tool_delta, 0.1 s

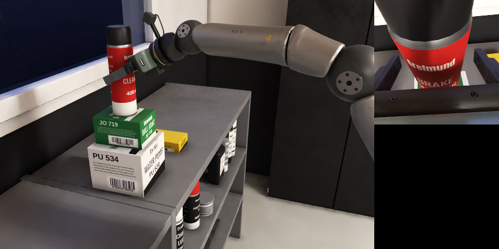R -175 227 871, -83 47 31, 35 0 94, 104. Camera 877, 0 39 92, 100 0 0

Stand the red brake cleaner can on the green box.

R500500486500499500506
